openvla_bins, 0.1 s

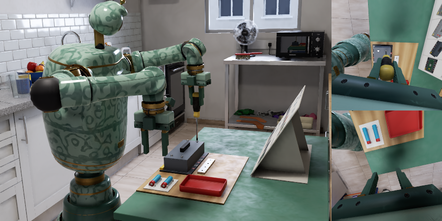R -31 120 1156, 4 97 24, 92 6 -38, 50. L 126 -34 1544, 7 96 27, 84 9 -54, 29. Base. Camera 568, -3 -97 -24

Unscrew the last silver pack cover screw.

128 128 128 128 128 128 116 127 128 128 127 83 117 44 128 128 128
